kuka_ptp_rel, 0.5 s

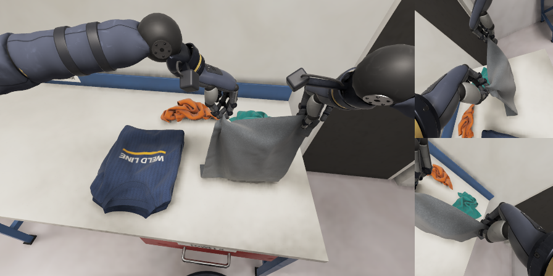R joints 93 56 -77 129 63 -90 72, 485 -189 1153, 5 -1 -100, 100 -2 5, 0, tips 12 37 125, 21 51 126, 4 51 126, -13 47 122, -28 49 109. L joints 101 37 -89 109 95 -54 9, 490 10 1155, 3 -5 -100, -43 90 -5, 0, tips 16 -43 123, 22 -59 127, 4 -56 125, -12 -50 122, -27 -53 110. Torso joints 764. Base. Head 6 49. Camera 128 8 1473, 66 7 -75, 10 -100 0

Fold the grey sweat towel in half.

R: PTP_REL {A1 -0.14, A2 0.23, A3 -0.02, A4 0.66, A5 -0.14, A6 -0.11, A7 0.41}
L: PTP_REL {A1 -0.01, A2 0.29, A3 -0.05, A4 0.84, A5 -0.45, A6 0.11, A7 0.66}
